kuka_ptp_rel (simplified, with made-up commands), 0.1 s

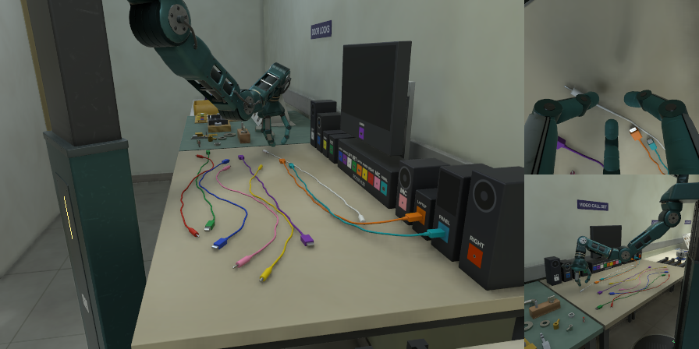R joints -20 45 68 28 -100 117, 574 206 897, 2 -17 -98, 1 -98 17, 38, tips 0 -27 153, 23 14 153, -23 14 153. Torso joints 645. Base. Camera -306 -849 1210, 58 75 -30, 79 -62 -3

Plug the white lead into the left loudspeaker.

PTP_REL {A1 0.65, A2 -1.68, A3 2.56, A4 1.24, A5 1.39, A6 2.79}
GRIP(37.8)
